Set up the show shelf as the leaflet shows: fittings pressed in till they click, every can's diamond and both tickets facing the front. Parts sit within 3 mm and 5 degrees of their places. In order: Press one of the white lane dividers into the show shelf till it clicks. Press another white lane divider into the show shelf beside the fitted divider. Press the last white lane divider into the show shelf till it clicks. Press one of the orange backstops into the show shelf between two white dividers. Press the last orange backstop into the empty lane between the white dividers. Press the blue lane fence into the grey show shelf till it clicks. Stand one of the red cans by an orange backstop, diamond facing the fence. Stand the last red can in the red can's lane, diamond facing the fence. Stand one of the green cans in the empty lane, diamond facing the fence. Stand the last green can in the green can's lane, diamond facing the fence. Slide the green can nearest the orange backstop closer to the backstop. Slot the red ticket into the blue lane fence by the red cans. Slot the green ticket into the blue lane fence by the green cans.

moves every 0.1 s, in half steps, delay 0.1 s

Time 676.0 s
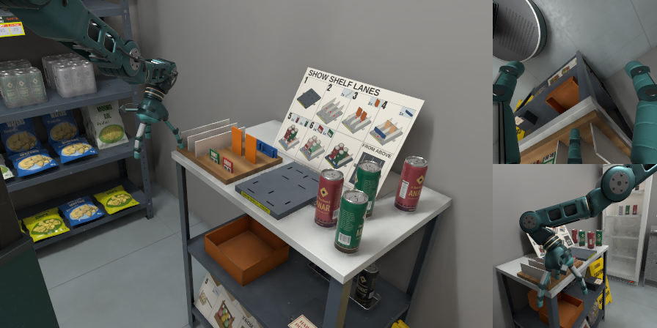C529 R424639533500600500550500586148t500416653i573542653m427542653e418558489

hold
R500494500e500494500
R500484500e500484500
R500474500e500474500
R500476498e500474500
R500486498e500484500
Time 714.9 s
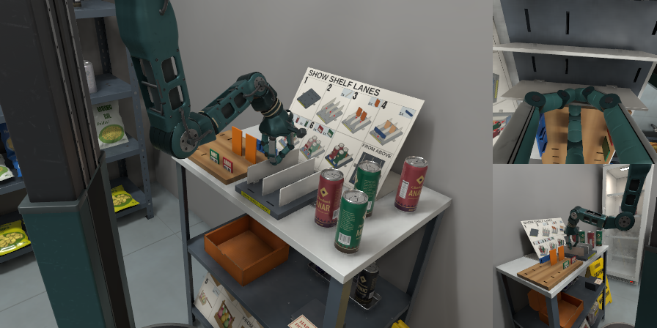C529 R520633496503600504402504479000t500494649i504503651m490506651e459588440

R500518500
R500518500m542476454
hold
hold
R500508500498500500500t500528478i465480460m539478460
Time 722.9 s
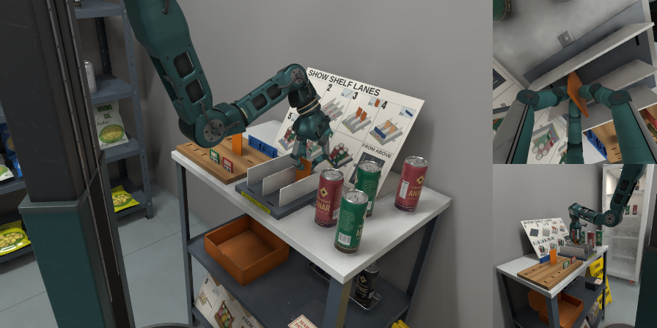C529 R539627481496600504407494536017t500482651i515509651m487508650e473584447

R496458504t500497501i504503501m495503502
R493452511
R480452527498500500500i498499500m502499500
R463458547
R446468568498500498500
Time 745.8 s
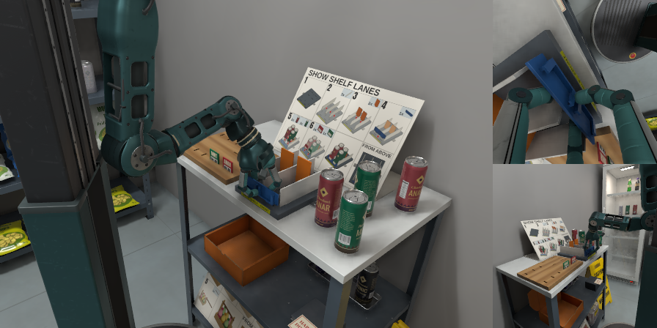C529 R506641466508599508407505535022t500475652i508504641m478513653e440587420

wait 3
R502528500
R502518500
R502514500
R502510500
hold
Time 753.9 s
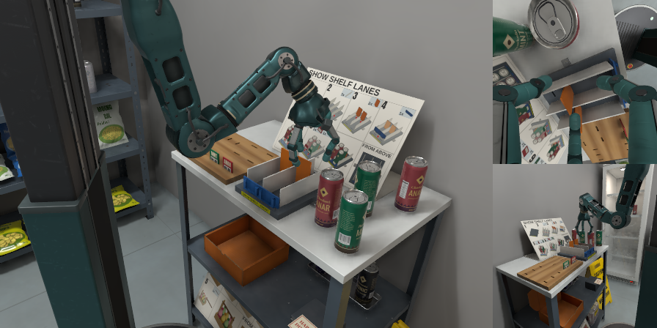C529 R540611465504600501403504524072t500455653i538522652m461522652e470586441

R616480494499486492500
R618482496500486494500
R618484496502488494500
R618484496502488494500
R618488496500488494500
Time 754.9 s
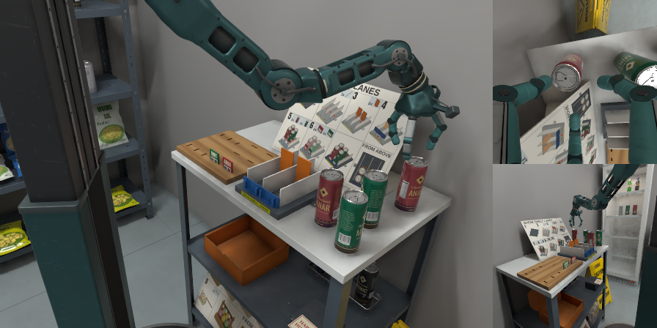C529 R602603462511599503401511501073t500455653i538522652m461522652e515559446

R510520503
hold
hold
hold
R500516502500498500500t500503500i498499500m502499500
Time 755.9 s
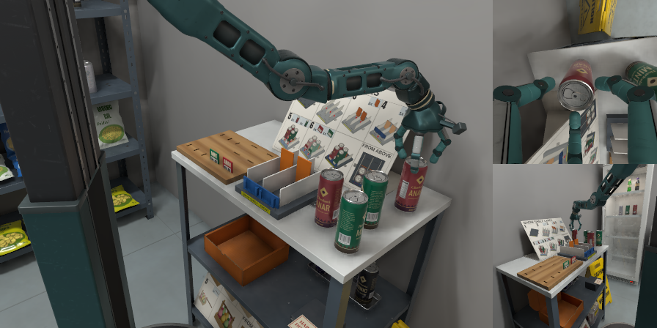C529 R606614462511599503401512498064t500460653i535520652m465520652e518555446

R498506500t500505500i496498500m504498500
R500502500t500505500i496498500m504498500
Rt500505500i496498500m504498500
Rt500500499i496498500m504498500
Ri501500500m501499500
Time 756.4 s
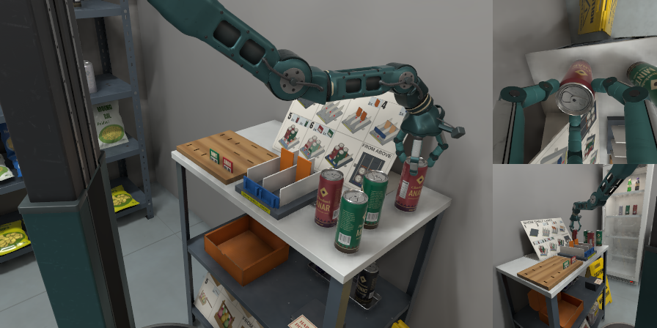C529 R606615462512599503401512498052t500467653i530517652m470517652e518555446

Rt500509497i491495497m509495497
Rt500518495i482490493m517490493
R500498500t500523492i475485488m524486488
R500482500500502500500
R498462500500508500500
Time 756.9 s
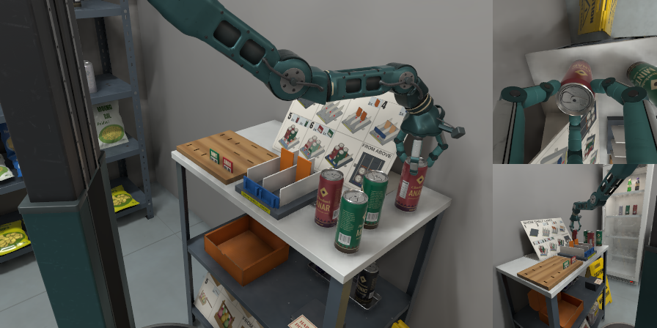C529 R606615462511599503401511498048t500469652i529516652m472516652e518555446

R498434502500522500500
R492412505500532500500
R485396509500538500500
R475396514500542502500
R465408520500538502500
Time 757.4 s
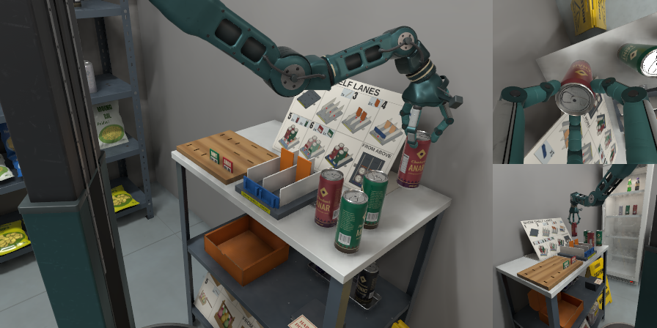C529 R604597463512599501403511519047t500469652i529516652m472516652e517554449

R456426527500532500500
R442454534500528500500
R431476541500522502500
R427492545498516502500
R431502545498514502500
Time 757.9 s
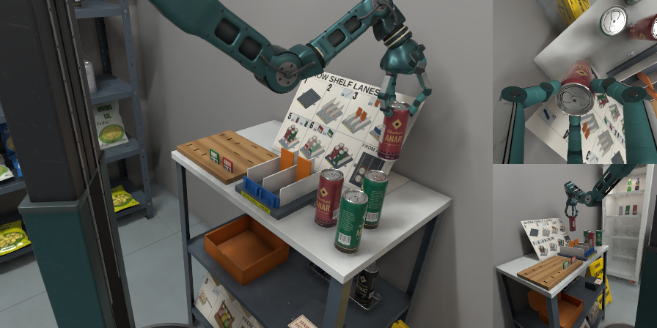C529 R589581472512599498413511548047t500469652i529516652m472516652e514555457

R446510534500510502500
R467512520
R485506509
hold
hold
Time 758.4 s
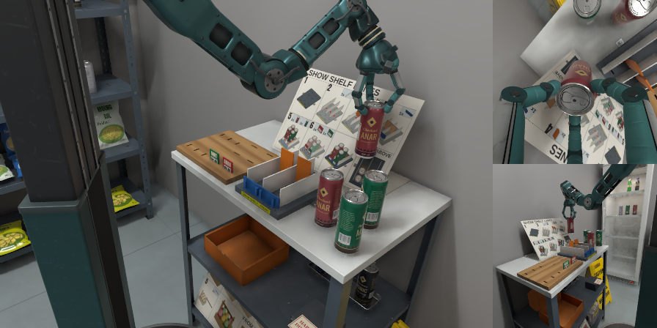C529 R579584479511599497416511553047t500469652i529516652m472516652e507560462

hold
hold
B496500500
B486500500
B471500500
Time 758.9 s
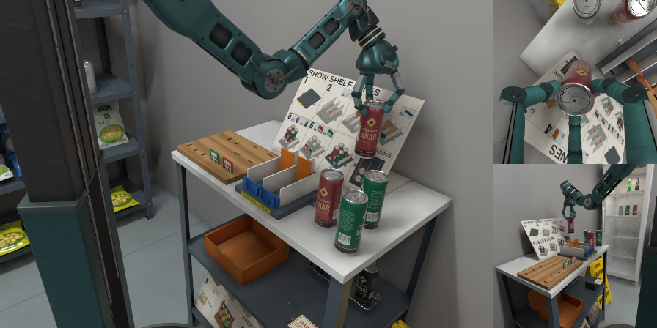C529 R578584479510599497416510553047t500469652i529516652m472516652e507560462

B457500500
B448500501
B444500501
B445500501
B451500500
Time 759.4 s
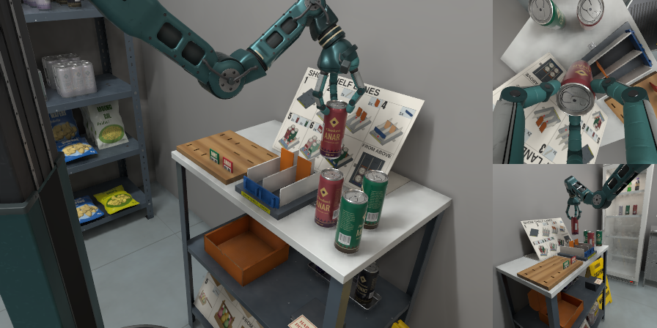C529 R554583477511599497416510553047t500469652i529516652m472516652e483560460

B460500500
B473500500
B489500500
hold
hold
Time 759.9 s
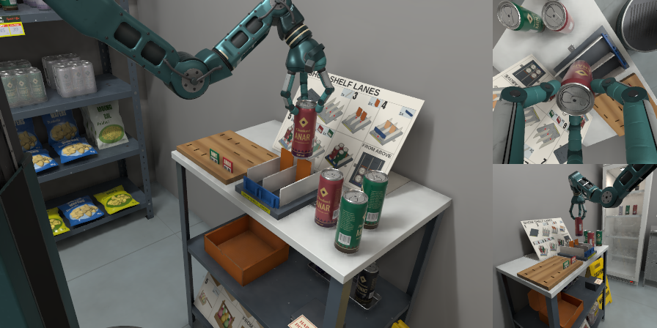C529 R535583475511599497416511553047t500469652i529516652m472516652e465560458

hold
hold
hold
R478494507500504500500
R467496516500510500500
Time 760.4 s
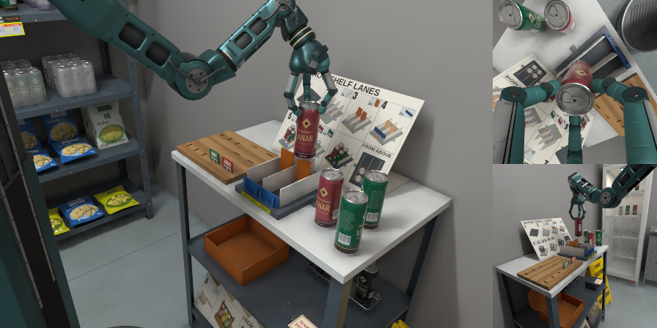C529 R536583475511599497416510553047t500469652i529516652m472516652e465560458

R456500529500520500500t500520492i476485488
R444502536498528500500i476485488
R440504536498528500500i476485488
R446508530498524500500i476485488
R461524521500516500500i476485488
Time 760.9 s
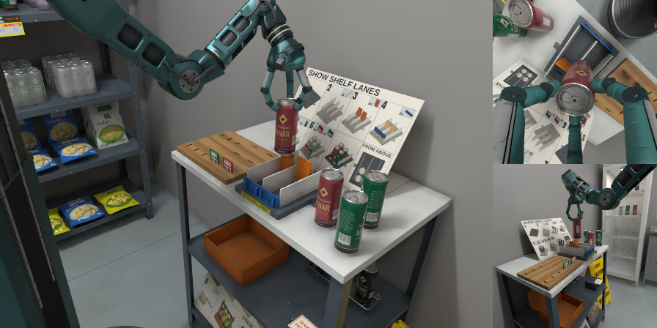C529 R523584484510599494429511570047t500469652i528516652m472516652e459562464

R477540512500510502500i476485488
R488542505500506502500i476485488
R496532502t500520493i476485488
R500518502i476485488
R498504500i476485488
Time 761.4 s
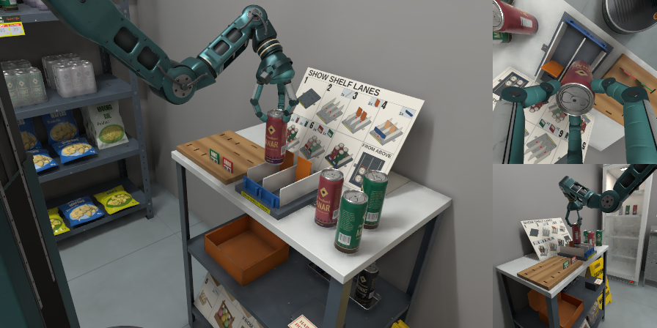C529 R518594486509599493434511574047t500469652i528516652m472516652e455565465

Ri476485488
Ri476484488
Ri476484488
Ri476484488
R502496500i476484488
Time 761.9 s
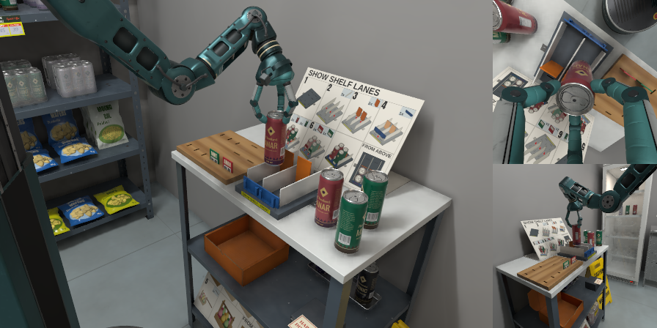C529 R518594486509599494434511574047t500469652i528516652m472516652e454566465

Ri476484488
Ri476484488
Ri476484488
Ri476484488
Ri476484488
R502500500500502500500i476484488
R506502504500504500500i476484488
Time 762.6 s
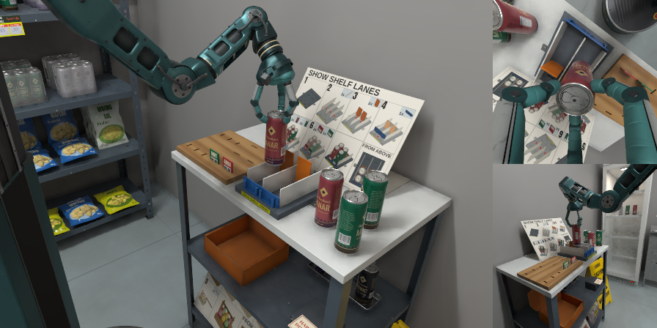C529 R518594486509599494434511575047t500469652i528516652m472516652e455565465

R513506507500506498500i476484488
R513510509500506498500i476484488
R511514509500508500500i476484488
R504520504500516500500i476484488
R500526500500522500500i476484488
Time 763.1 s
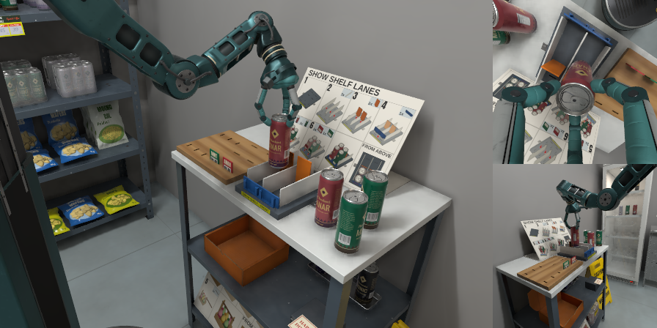C529 R521598488509599493440511579047t500469652i528516652m472516652e456563466

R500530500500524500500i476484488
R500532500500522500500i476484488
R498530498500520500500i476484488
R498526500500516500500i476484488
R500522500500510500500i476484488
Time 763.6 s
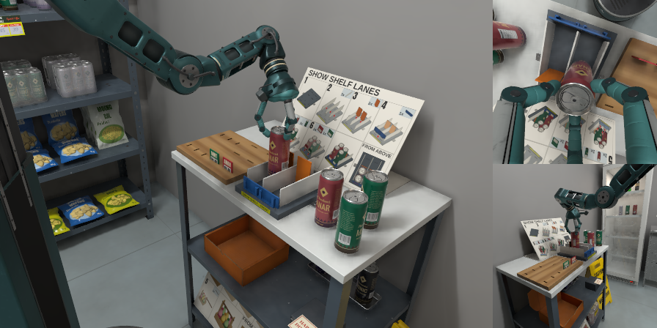C529 R521607488507599490457512590047t500469652i528516652m472516652e458561468

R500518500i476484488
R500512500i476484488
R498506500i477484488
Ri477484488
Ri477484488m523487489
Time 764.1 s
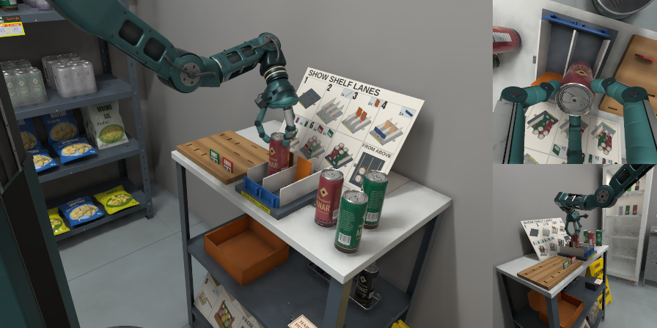C529 R521611488507599490460512591047t500469652i528516652m472516652e459560468

R500500498i477484488
Ri477484488
R500502498t500510497i488491496m512493496
R500500500t500499500i500500501m501500500
Ri501500500m499500500
Rt500499500i501501500m499501500
R500500498t500499500i501501500m499501500
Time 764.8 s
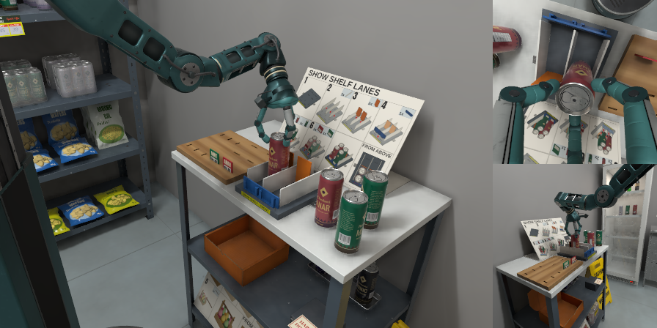C529 R521611488507599490460512591051t500467653i530517652m471517652e459560468

Rt500498500i502501500m498501500
Rt500493500i505503500m495503500
Rt500494500i504502500m495503500
Ri502501500m497502500
R500498500i501501500
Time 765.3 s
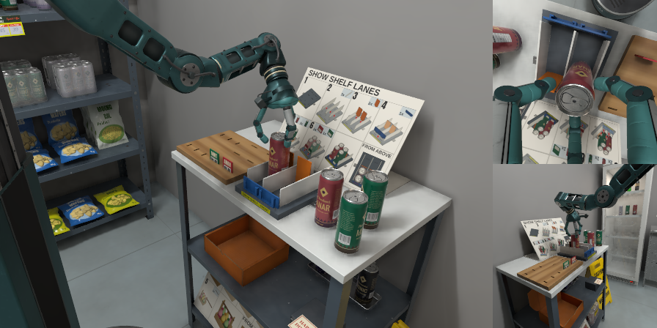C529 R521611488507599490460512591063t500460653i534520652m465520652e459560468

R500486500t500495500i504503500m496502500
R500474500
R500462500500498500500
R502458496500496500500
R511460483500490502500
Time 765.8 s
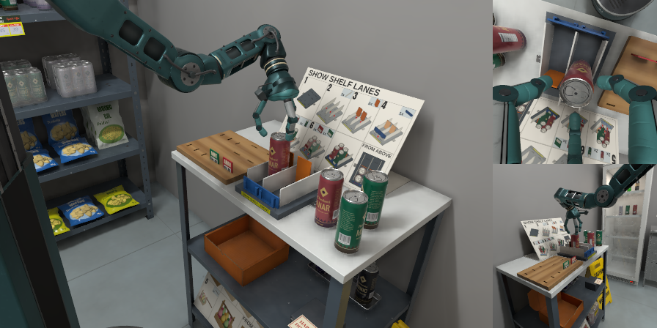C529 R521606488507599490459512591071t500456653i538522652m462522652e459560468

R520466469500484504500
R535482448502474504500
R547498429502464506500
R554510414505456508500
R558518408504450506500
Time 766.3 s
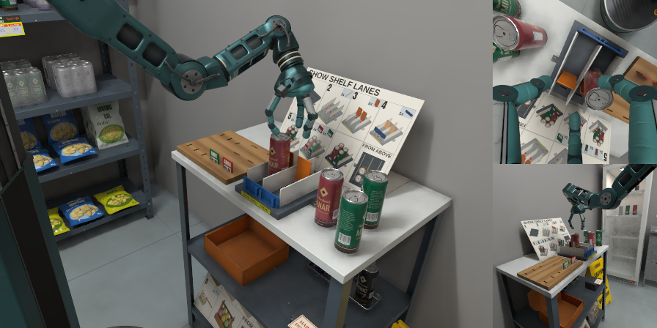C529 R530599475505600494438508578072t500455653i538522652m462522652e462562461

R558522406504450506500
R556524408504452506500
R551522416504458502500
R543518429504468500500
R531516450502480502500
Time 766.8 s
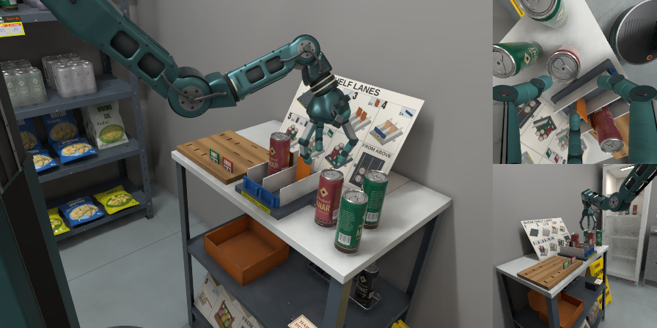C529 R545605450501600499411501545072t500455653i538522652m462522652e466565444

R520512469502488500500
R509508485
hold
hold
hold
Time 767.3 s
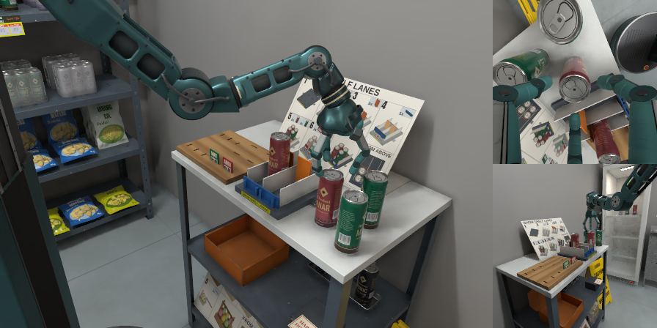C529 R549608444501600501407500537072t500455653i538522652m462522652e469564438

hold
hold
R502510500498496502500t500505500i496498500m504498500
R502522502498492502500
R500526502t500505500i496498500m504498500
R500524500500498500500t500505500i496497500m504498500
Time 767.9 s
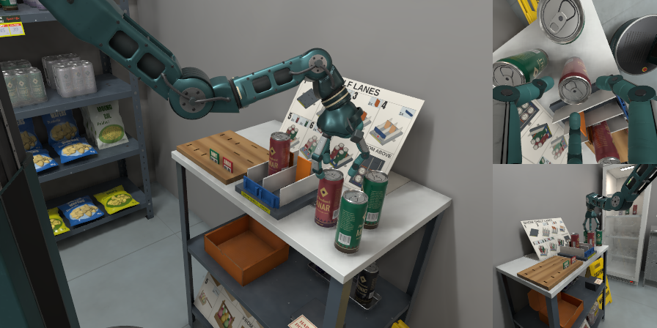C529 R549610444500600500406500535067t500459653i536521652m464521652e469564439

R500516500t500505500i496497500m504498500
R500510500t500506500i496497500m504498500
Rt500506500i496497500m504498500
Rt500505500i496498500m504498500
Rt500500499i496497500m504498500
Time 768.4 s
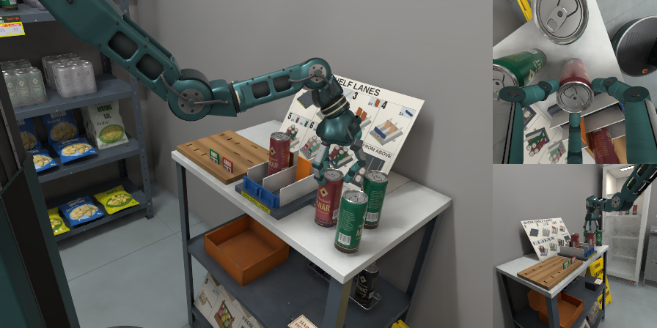C529 R549614444500600500406500534053t500466653i530517652m469518652e468564438

Rt500502500i499500500m501500500
Rt500510497i490494497m509495497
Rt500518494i482489492m518490493
Rt500522491i475485487m525486488
R500496500m524486489
R496482500i476486488
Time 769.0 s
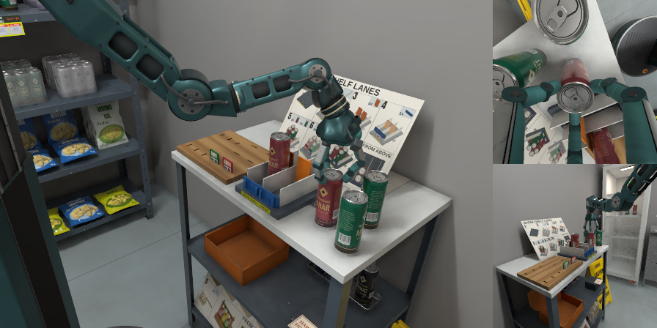C529 R549614445500600500406500534047t500469652i528516652m472516652e468564438

R488460505
R469440512
R449426519500502500500
R432420529500504500500
R422424539500506500500
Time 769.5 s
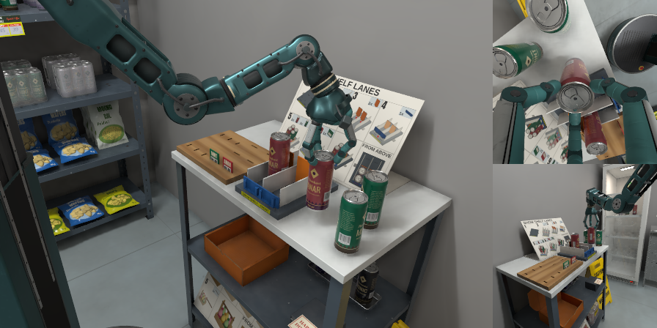C529 R541600448500600500406500535047t500469652i528516652m472516652e465567440

R417440554500506502500
R416458566500508502500
R417478578500508502500
R421494581498508502500
R431502575498506502500
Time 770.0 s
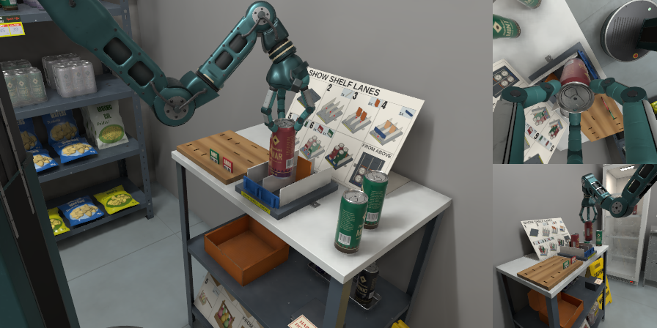C529 R518589465501600500409501541047t500469652i528516652m472516652e456572448

R444510562500504502500
R465518540
R481520519
R492512507
hold
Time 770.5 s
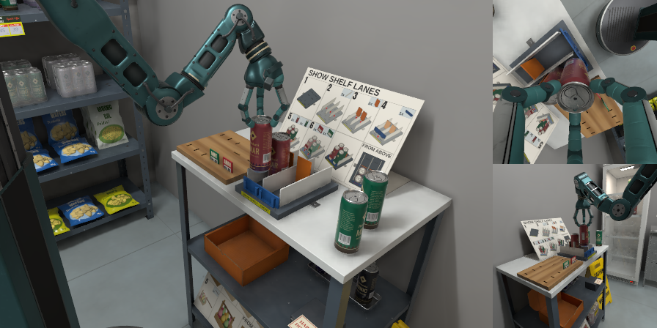C529 R507593477500600499410500543047t500469652i528516652m472516652e448574454

R500498500
hold
hold
hold
R504500502i476485488m523486489
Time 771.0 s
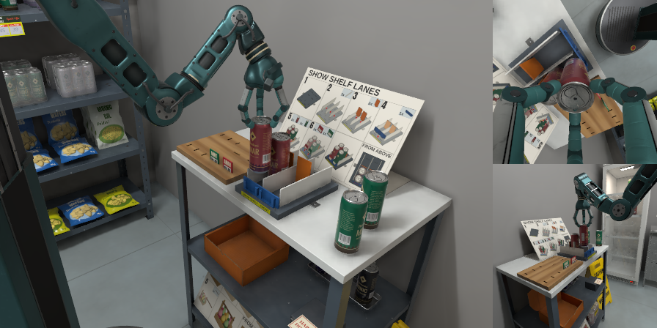C529 R507593477500600499410500543047t500469652i528516652m472516652e448575454

R508504505502502500500i476485488m523486489
R511506507i477485488m523486489
R509510507i477485488m523486489
R504516504i477485488m523486489
R500524502i477485488m523486489
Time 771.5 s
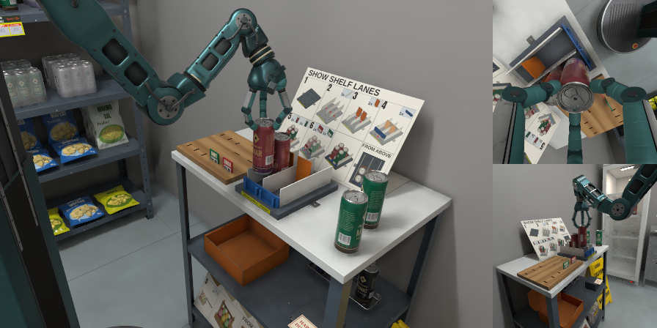C529 R510596478500600500410500544047t500469652i528516652m472516652e449574455

R500530500i477485488m523486489
R500532498i477485489m523486489
R500530498i477485489m523486489
R498528500i477485488m523486489
R498526500i477485488m523486489
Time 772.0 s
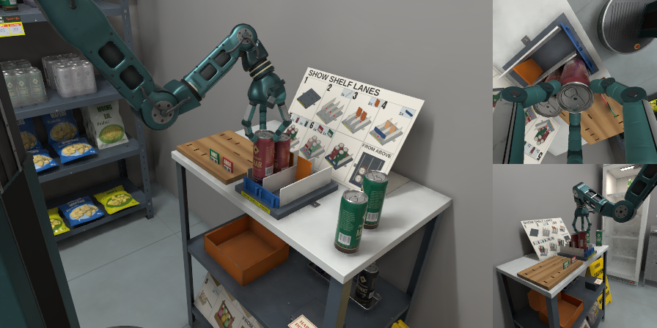C529 R510605478500600500410500544047t500469652i528516652m472516652e446576453

R498522500i477485488m523486489
R500514500i477485489m523486489
R500508500i477484489m523486489
R500504498t500520492i477484488m523486489
Ri477484488m523486489
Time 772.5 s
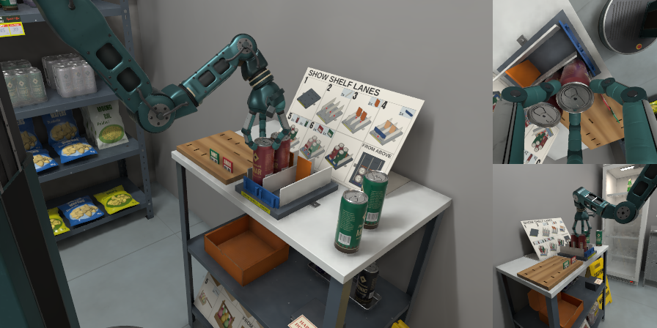C529 R510610479500600500410500544047t500469652i528516652m472516652e444578452

R498500500500500502500i477484489m523486489
Ri477484489m523486489
Ri477484488m523486489
R498498498i477484488m523486489
R498496498502498502500i477484488m523486489
R500500498i477484488m523486489
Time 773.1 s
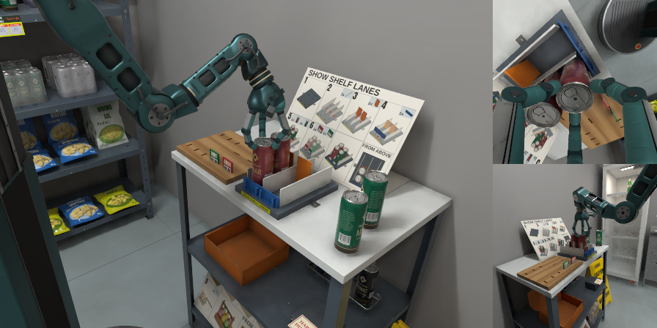C529 R510610479499600500410499544047t500469652i528516652m472516652e444577452

R500504500i477484488m523486489
Ri477484489m523486489
Ri477484489m523486489
Ri477484489m523485489
Ri477484489m523485489
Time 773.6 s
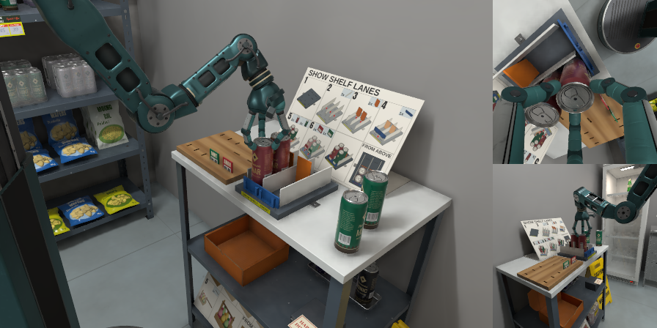C529 R509610479499600501410498543047t500469652i528516652m472516652e444578451

R500506498t500515495i482488493m517489493
Rt500505498i494496498m506496498
R500504498t500499500i501500500m499500500
Rt500499500
R500502500t500499500i501501500m499501500
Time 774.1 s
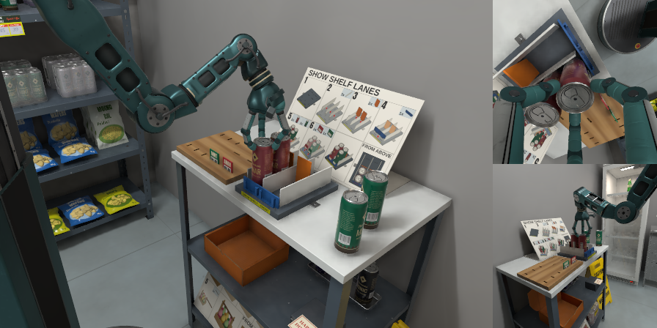C529 R509610479499600501410498543049t500468652i529517652m471517652e444578451

Rt500498500i502501500m499501500
Rt500494500i505503500m496502500
R500500498t500494500m495503500
hold
Rt500503500i497498500m502499500
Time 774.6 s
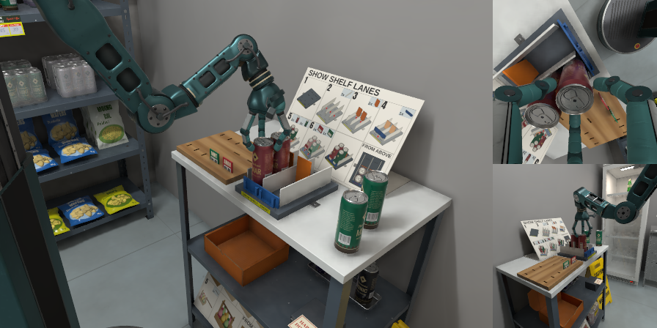C529 R509610478498600501410498543062t500461652i534520652m466520652e444578451

Rt500505500
Rm504498500
Rt500505500i496498500m504498500
Rt500505500i496498500m504498500
Rt500505500i496498500m499500500
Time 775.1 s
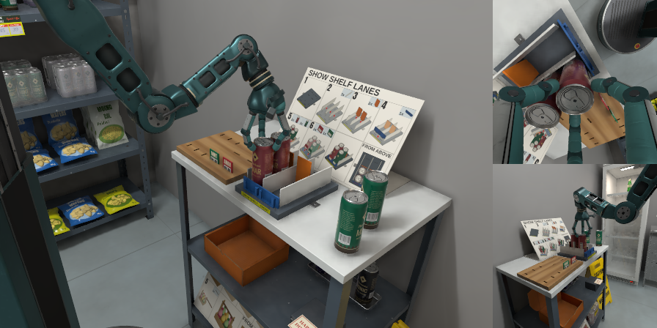C529 R509610478498600501410498543052t500467652i529517652m469518652e444578451

Rt500499500i499500500
Rt500507498i491495497m510494497
Rt500515495i482490493m521488493
Rt500521492i476486488m526485489
R500498500
R500496498
R500492496
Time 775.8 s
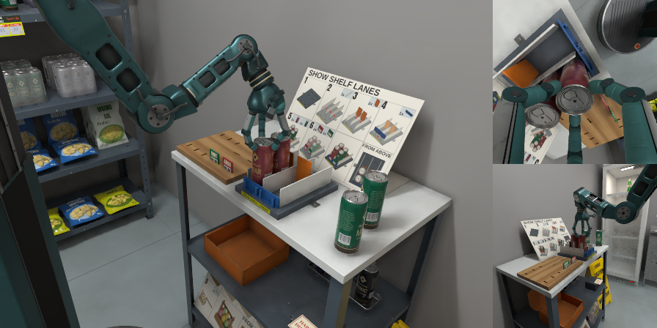C529 R509610478498600501410498543047t500470652i526515652m470517652e444578451

R500490496
R500492496500502500500
R500498498
R500502500
R500504500
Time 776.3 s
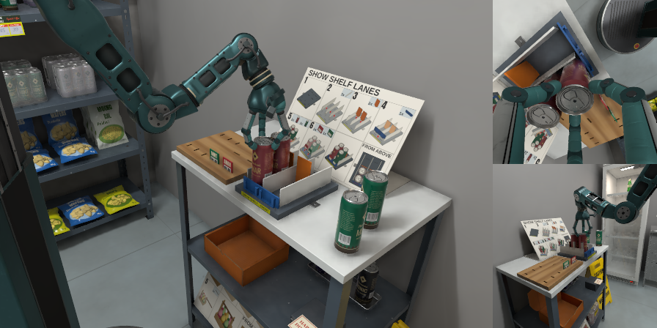C529 R509609478498600501410498544047t500470652i526515652m470517652e444578451

R500504500
hold
hold
R500502500
hold
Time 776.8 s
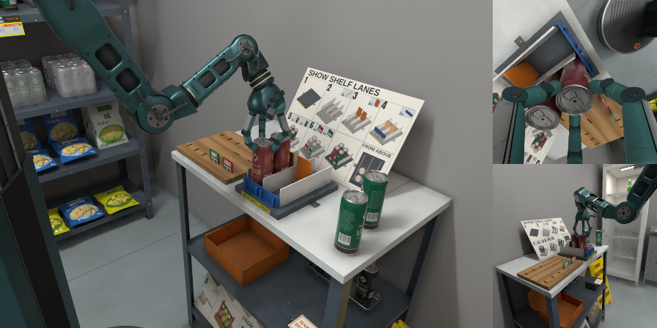C529 R509610478498600501410498544047t500470652i526515652m470517652e444578451

R500498500500502498500
R500496500502502498500
R500500500
R500504498
R498506498
hold
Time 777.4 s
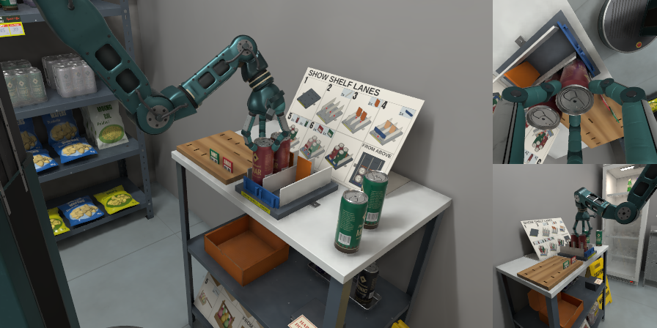C529 R510610478499600502411499545047t500470652i526515651m470517652e444578450

Ri478487490m524485489
hold
Rt500515495i483490493m519488493
R498504498t500505498i494496498m507496498
R498502498t500499500i501500500m499500500
Rt500499500
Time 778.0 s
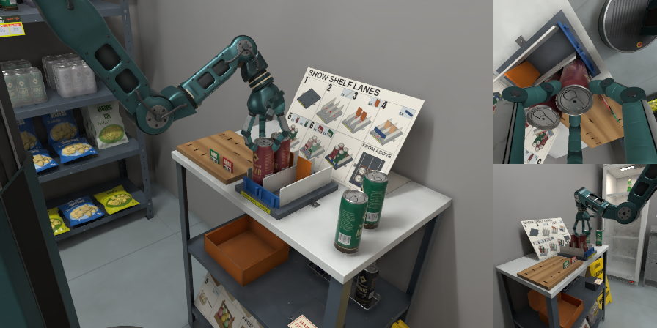C529 R510610478500600502411499545047t500469652i526515651m470517652e444578450

Rt500499500i501501500m499501500
Rt500498500i502501500m499501500
R500500500t500493500i505503500m496502500
Rt500492500i505503500m495503500
Rt500495500i504503501m496502500
